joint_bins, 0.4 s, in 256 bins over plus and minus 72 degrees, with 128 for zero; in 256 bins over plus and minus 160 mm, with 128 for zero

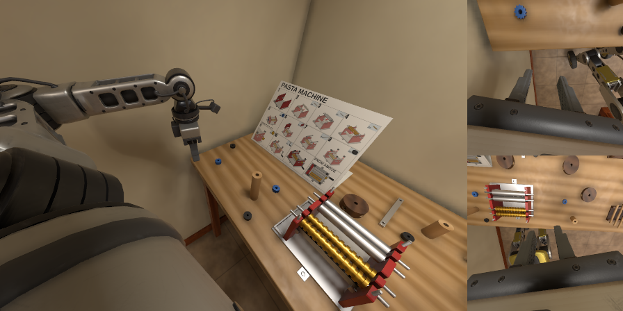R joints 143 46 -105 98 -50 109 -126, 359 -217 1266, 0 0 -100, 0 -100 0, 31. L joints 119 93 -117 122 -90 92 -2, 317 394 993, 0 0 -100, -52 -85 0, 44. Torso joints 443. Base. Head 40 42. Camera 104 53 1322, 57 48 -67, 64 -77 0

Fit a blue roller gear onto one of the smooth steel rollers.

128 128 128 128 128 128 128 72 128 128 128 128 128 128 128 102 128 128 128 104 128 128
